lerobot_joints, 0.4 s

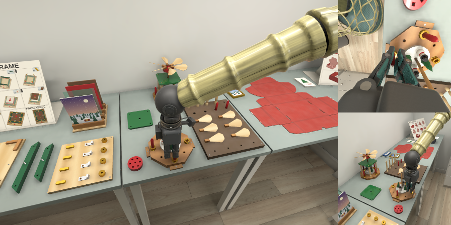R joints 126 17 61 127 -69 -59 -10, 486 68 75, 0 -1 -100, 96 26 0, 11. Torso joints 538. Camera 133 14 575, 74 13 -66, 17 -99 0
{"j1.pos": 125.9, "j2.pos": 17.2, "j3.pos": 61.3, "j4.pos": 127.4, "j5.pos": -69.2, "j6.pos": -58.8, "j7.pos": -9.8, "grip.pos": 10, "t1.pos": 538.4}

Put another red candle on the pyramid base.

{"j1.pos": 125.9, "j2.pos": 17.1, "j3.pos": 61.2, "j4.pos": 127.4, "j5.pos": -69.4, "j6.pos": -58.7, "j7.pos": -9.7, "grip.pos": 23, "t1.pos": 538.3}
